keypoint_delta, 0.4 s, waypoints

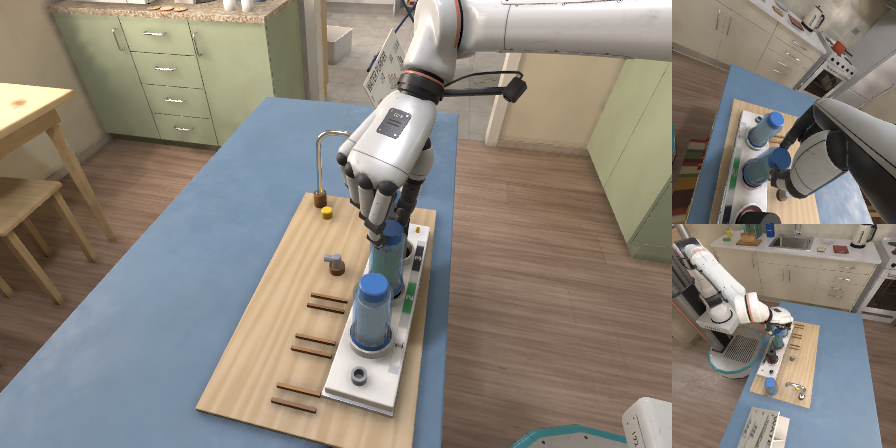R 75 413 456, 0 100 1, -65 1 -76, 21, tips 22 37 177, 22 95 178, 9 64 89, -14 60 80, -31 59 72. Base. Camera 606, -1 66 75, 100 2 0

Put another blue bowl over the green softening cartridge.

R499511500491501487510501511t501511498i501489498m500500500r499500501l501500500
